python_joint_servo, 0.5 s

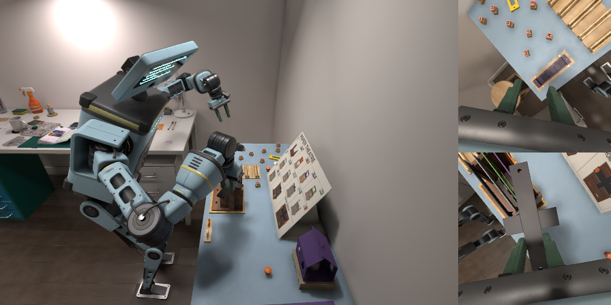R joints 96 52 -52 113 -91 102 -9, 478 -240 190, 7 21 -98, 91 -41 -2, 29. L joints 120 71 -76 128 -94 93 0, 447 320 219, 31 0 -95, -79 -55 -26, 44. Torso joints 400. Base. Camera 499 -947 778, -2 85 -53, 100 2 0
right.servo_j([1.683, 0.906, -0.910, 1.972, -1.585, 1.780, -0.150])
right.gripper.move(0.029)
left.servo_j([2.087, 1.243, -1.318, 2.234, -1.645, 1.617, -0.004])
left.gripper.move(0.044)
torso.move(0.400)
base.move(0.000, 0.000, 0.000)

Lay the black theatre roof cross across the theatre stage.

right.servo_j([1.720, 0.662, -0.968, 1.862, -1.594, 1.755, -0.430])
right.gripper.move(0.024)
